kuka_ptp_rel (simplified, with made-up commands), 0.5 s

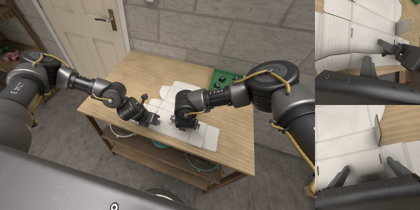R joints 85 -7 -125 90 -63 -32 16, 524 -16 18, 47 -5 -88, -11 -99 0, 110. L joints 76 38 -113 116 -27 -31 -45, 473 118 45, 34 -46 -82, -27 -88 38, 0. Torso joints 773. Base. Head 15 52. Camera 116 21 662, 59 16 -79, 27 -96 0

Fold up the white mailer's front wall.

R: PTP_REL {A1 0.02, A2 -0.01, A3 0.03, A4 -0.24, A5 0.09, A6 0.22, A7 -0.25}
R: GRIP(109.9)
L: PTP_REL {A1 -1.27, A2 -0.52, A3 0.02, A4 -2.59, A5 1.29, A6 1.20, A7 -1.78}
SET_base({forward -0.2, left 0.0, turn_left 0.06})
